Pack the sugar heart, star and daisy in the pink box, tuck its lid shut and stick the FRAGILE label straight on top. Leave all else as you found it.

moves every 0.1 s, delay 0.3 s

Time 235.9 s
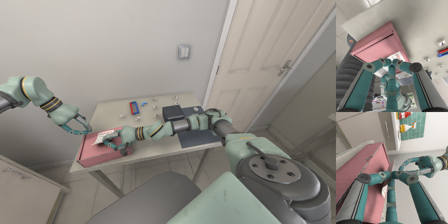C542 R430608322402521494480424562000t500488644i505500645m495500645e556596342 L405604333535594503467509594003t500509647i509495646m492495647e382547260

L535515513
L527517510
L516517505500500500500
Rt500510495 L508515502
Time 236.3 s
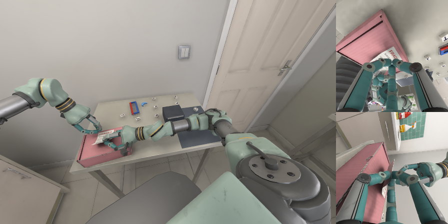C542 R430609323402521494480424562000t500488644i505500645m495500645e556596342 L416609338534594503468508594003t500509647i509495646m492495647e387550266

Rt500507497i488496492m513495491 L503512499
Rt500501501i499502499m501502498 L501510499
R500499499499501498500t500497502i507507501m493507501 L500507499
R501500499497501496500t500496502i507507501m492507501 L500508498
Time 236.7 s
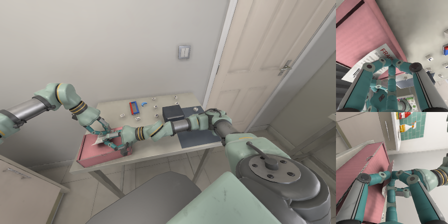C542 R430609323402521494480424562000t500488644i505500645m495500645e556596342 L420615340534594503468508594003t500509647i508495646m492495647e389554268

R501501499495502494500t500495502 Lt500502501
R501502500494503492500t500497502i504502501 Lt500503501i501501501
R501503500493504491500i502501501 Li502501502
R500504499493504490500t500499501
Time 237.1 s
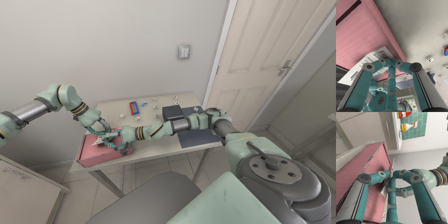C542 R430609323403525495478428565014t500484646i512507646m487507646e555594343 L420616341534594504468507594001t500507646i507495646m492495647e389555269

R500505498493504490500 Lt500504502
R499505498493504490500 L500506498i504500502
R499504499494503493500t500501499 L500502498
R499502499 L500497496t500504503i505500503
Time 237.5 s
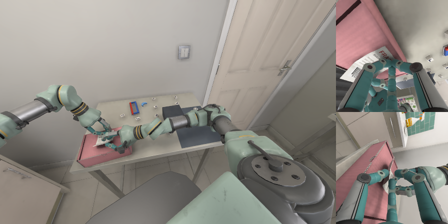C542 R430611323406535497473435571016t500483648i514508647m486508646e552590345 L420616341534594504468507594001t500508645i506495646m491495647e389555269

R500501499499500498500 L502493491t500505503
R500499498500500499500t500501500 L504491485
Rt500501500 L507492478t500502501
L507496476t500498499i499499499
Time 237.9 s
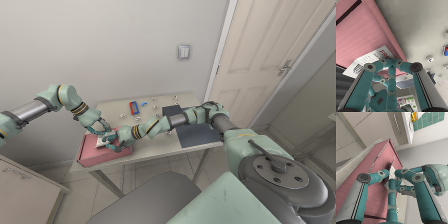C542 R430613323409540497471441575016t500484647i514508647m486508646e551588346 L420615340534594503468508594004t500511647i508496647m491495647e389554268

L506501480t500497498
L504506487i498500498
L502508494i499500499
L501509497
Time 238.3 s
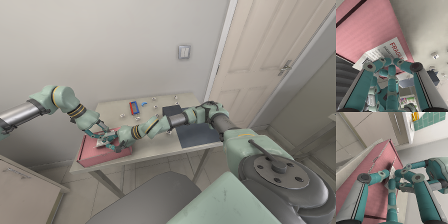C542 R430612322409541497471441575015t500485647i514508647m486508646e551588346 L423614333534594504468508594005t500511647i509495647m491495647e384553262

L500507499
L500508498
Lt500501501
hold
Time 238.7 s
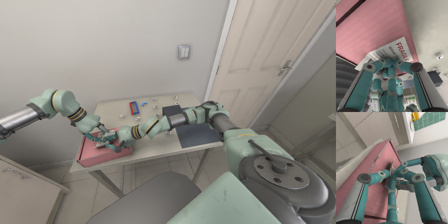C542 R430613323409541497471441575015t500485647i514508647m486508646e550588346 L423616332534594504468508594002t500509646i507495646m491495647e383555261

Lt500502502i503500502
Li503501502
hold
Lt500503502i504501502
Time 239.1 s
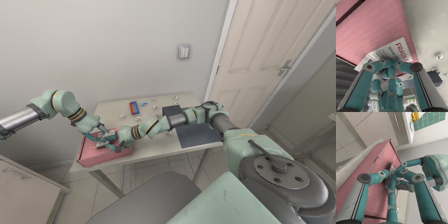C542 R430613323409541497471441575015t500485647i514508647m486508646e550588346 L423616332534594504468507595002t500508646i506495646m491495647e383555262

R501497498t500500499
R501496496 Li505501502
R502494494 Lt500504502
R503492491
